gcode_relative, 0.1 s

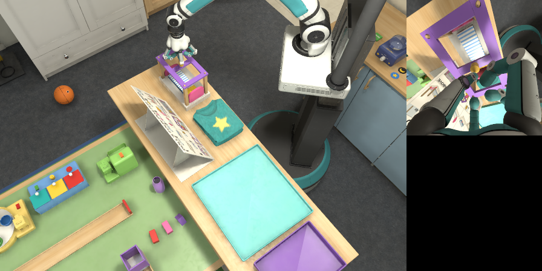R 632 63 246, 0 0 -100, -84 54 0, 20, tips 0 0 146, 26 -8 109, 16 22 108, -16 22 108, -25 -8 108. Base. Camera 279 1146 1518, 11 -47 -87, -98 -18 -3

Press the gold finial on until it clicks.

G91 G1 X-0.1 Y-0.8 Z-3.1 A0.0 B0.0 C0.0 S20.3
